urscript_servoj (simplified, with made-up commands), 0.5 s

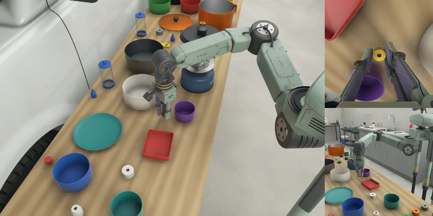R joints 41 104 -91 111 -77 84 -13, 673 120 44, 0 0 -100, 99 -14 0, 23. Torso joints 614. Base. Camera 108 636 847, 52 -47 -71, -68 -74 -1
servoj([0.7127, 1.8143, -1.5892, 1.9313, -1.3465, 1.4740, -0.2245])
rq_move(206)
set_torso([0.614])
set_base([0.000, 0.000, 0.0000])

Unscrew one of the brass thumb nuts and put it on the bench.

servoj([0.7113, 1.7914, -1.6287, 1.9445, -1.3854, 1.4359, -0.1685])
rq_move(178)
set_base([0.000, 0.000, 0.0002])
